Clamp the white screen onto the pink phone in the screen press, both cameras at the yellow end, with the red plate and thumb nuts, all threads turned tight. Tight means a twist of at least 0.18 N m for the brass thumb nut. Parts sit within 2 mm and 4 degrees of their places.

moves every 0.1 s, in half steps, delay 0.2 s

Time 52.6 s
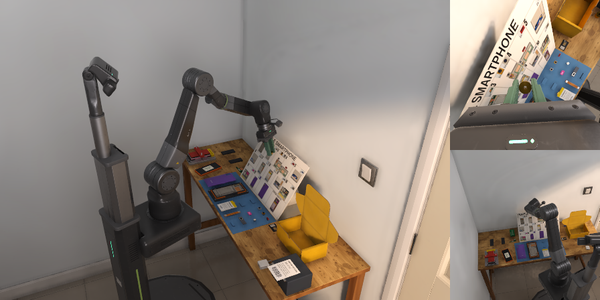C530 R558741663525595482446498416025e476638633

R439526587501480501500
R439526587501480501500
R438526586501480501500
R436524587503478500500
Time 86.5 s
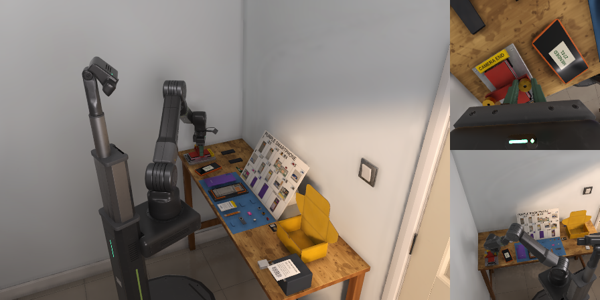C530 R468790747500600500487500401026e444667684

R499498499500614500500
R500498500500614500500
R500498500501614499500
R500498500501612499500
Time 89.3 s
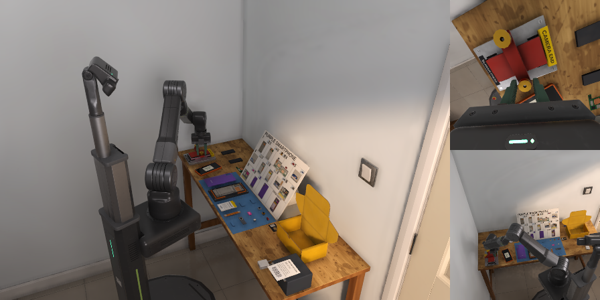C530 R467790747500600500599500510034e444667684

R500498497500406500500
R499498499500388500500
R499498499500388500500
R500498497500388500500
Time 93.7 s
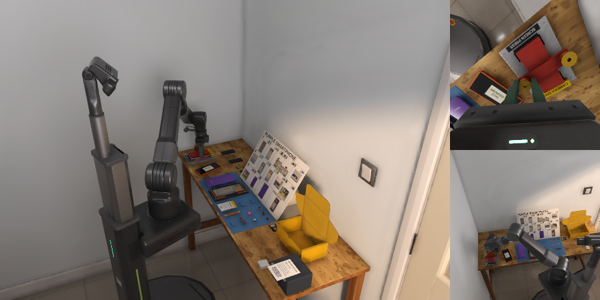C530 R467790747500600500533500594025e444666684

R500496497500612500510
R500496497500612500509
R499496499500598500500
R499496499500522500500
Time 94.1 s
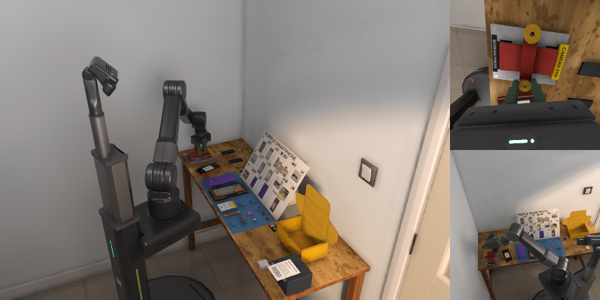C530 R467790747500600500587500549025e444666684

R500498497500438500500
R500500497500398500500
R500500497500390500500
R500498497500388500500
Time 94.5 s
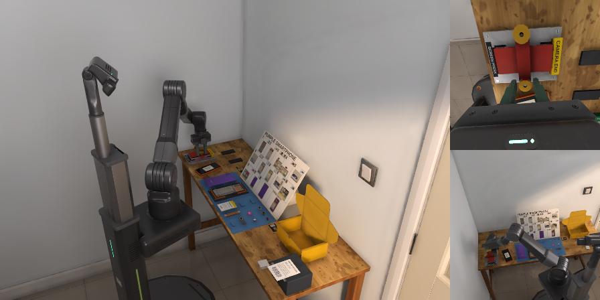C530 R467789747500600500586500550034e444666684

R500498497500388500500
R500498497500390500500
R500498497500390500500
R500498497500390500500
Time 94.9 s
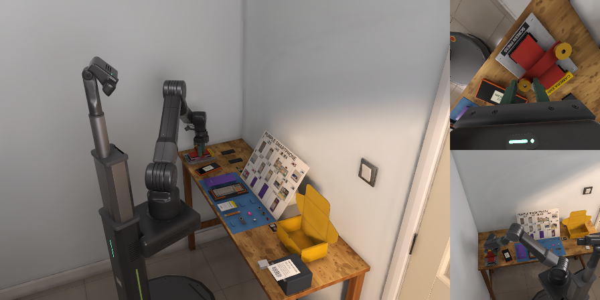C530 R467790747500600500512500599034e444667684

R500498497500390500500
R500498497500388500500
R500498497500388500500
R500498497500390500500
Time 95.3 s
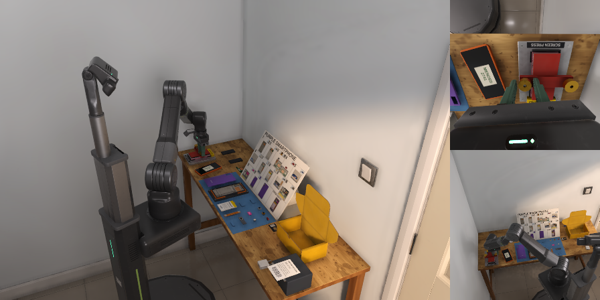C530 R467790747500600500435500576034e444666684

R500498500500390500500
R500498500500390500500
R500498497500388500500
R499498496500388500500
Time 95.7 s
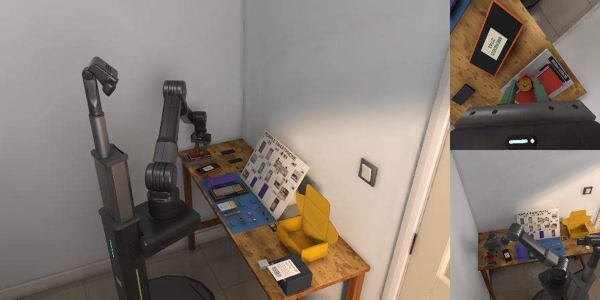C530 R467790747500600500400500505034e444667684

R500498497500390500500
R500498497500390500500
R500498497500390500500
R500498497501390499500
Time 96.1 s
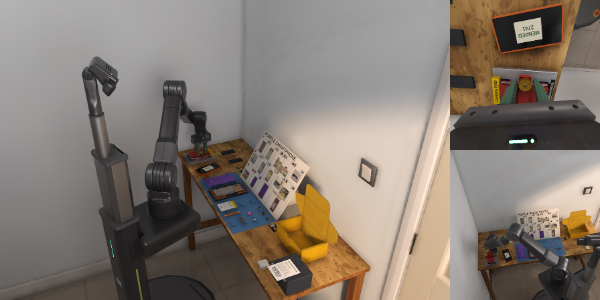C530 R467790747500600500422500438034e444667684

R500498497501388499485
R500498497500388500500
R499496499500396500500
R499498499500436500500
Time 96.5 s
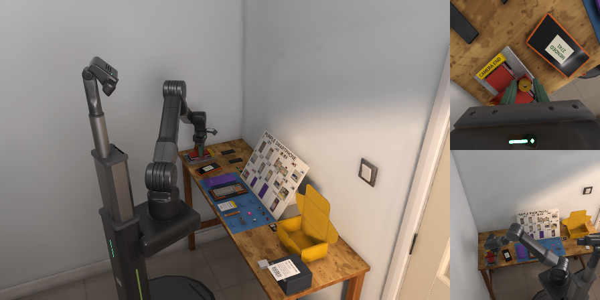C530 R468790747500600500492500400034e444667684

R499498499500476500500
hold
hold
hold
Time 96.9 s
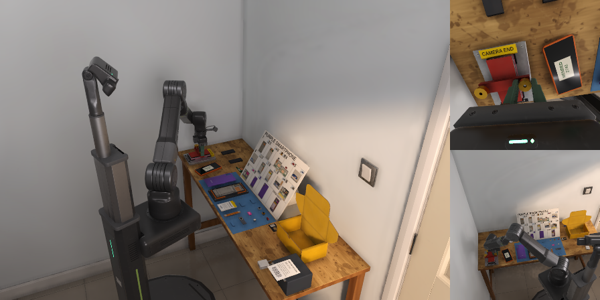C530 R468790747500600500531500405026e444667684

hold
R499498499500546500500
R499498499500592500500
R499498499500610500500
R499498499500612500500
R499498499500614500500
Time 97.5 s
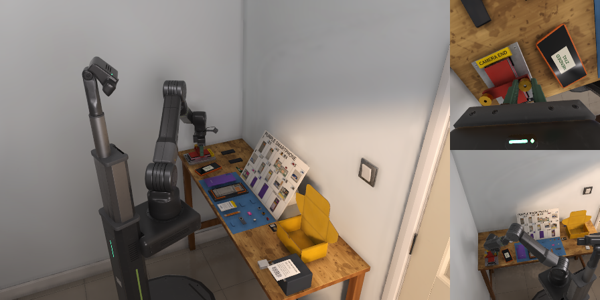C530 R468790747500600500490500401026e444667684

R499498499500614500500
R499498499501612499500
R500498500501612499500
R500498500501614499500
